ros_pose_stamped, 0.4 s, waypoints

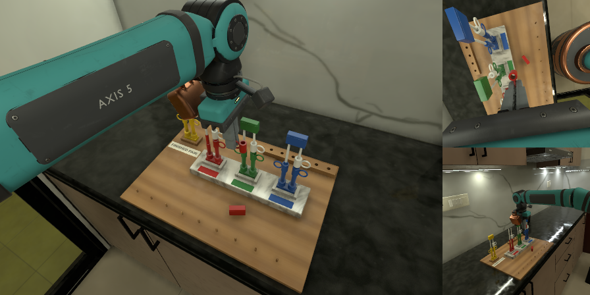R 649 -300 213, -3 -10 -99, -96 27 0, 3. Camera 286 -381 587, 66 19 -72, 22 -97 -6
pose: {position: {x: 0.6490, y: -0.3004, z: 0.2134}, orientation: {x: 0.602, y: -0.797, z: 0.030, w: 0.043}}
gripper: {position: 0.0030}

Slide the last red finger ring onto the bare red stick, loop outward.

pose: {position: {x: 0.7286, y: -0.2060, z: 0.2742}, orientation: {x: 0.602, y: -0.797, z: 0.030, w: 0.041}}
gripper: {position: 0.0000}
